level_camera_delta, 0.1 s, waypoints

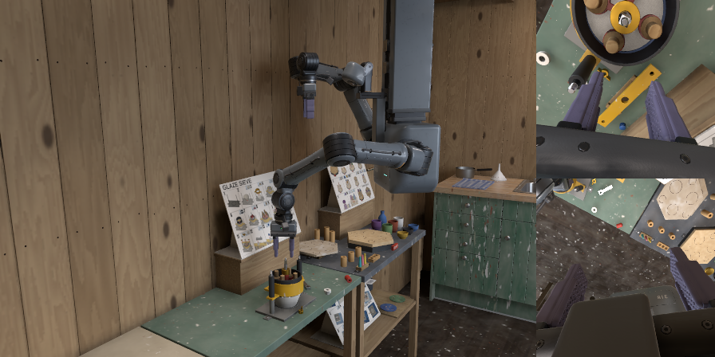R 160 81 1817, 0 100 0, -4 0 100, 94. L 47 592 1622, 0 100 0, -99 0 14, 48. Base. Camera 774, 0 18 98, 100 2 0

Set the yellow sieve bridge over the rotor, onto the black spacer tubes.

R500500500 L497549552500525500500 B499500499
